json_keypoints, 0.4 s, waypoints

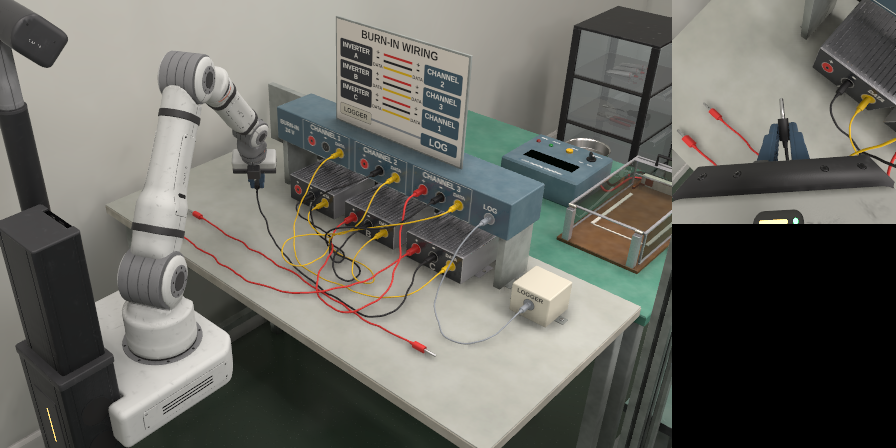R 586 288 137, 30 31 -90, 70 -72 -1, 14. Camera -623 -1156 1173, 61 59 -53, 69 -73 -1
{"arm": {"points": [549.4, 251.2, 245.3, 574.1, 300.2, 137.2, 597.7, 276.0, 136.9]}}

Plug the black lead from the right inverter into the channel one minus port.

{"arm": {"points": [594.1, 236.1, 291.4, 641.0, 260.3, 183.2, 646.5, 241.1, 183.1]}}
